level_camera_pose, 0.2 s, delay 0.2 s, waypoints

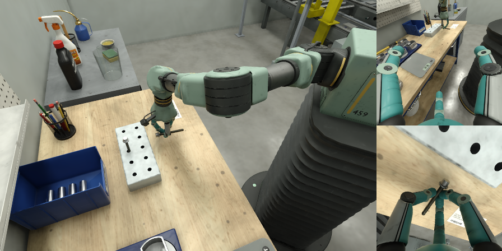R -94 628 553, -5 100 -2, -35 0 94, 4, tips 0 -15 146, 5 5 145, -7 5 144. L 438 437 74, -75 35 56, 45 -34 82, 142, tips 0 82 147, 71 -41 147, -71 -41 147. Camera 672, 0 73 68, 100 0 0
R476657388495600498465500594004t500500500i500500500m500500500 L610609268425535556545466582142t500500500i500500500m500500500

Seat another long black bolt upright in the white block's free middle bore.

R476657388494600497465501594000t500513493i487490490m510493493
